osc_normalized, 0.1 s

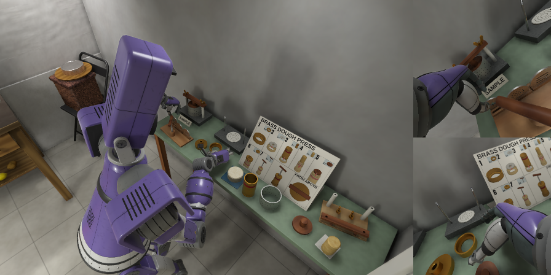R 486 149 917, 32 71 -63, 91 -41 0, 90, tips 15 -6 124, 24 99 125, 6 100 125, -10 40 66. L 423 525 948, -2 12 -99, -99 -15 0, 26, tips 15 -27 124, 24 -68 125, 7 -67 125, -10 -40 66. Base. Camera -5 -516 1854, 38 60 -71, 84 -54 -1

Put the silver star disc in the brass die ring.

[0.000, 0.000, 0.000, 0.000, 0.000, 0.000, -0.88, 0.000, 0.000, 0.000, 0.000, 0.000, 0.000, 0.000, 0.000, 0.000, 0.000, 0.000, 0.000, -0.002, 0.002, -0.021, 0.000, 0.000, 0.000, 0.46, 0.000, 0.000, 0.000, 0.000, 0.000, 0.000, 0.000, 0.000, 0.000, 0.000, 0.000, 0.000, 0.000, 0.000, 0.000]
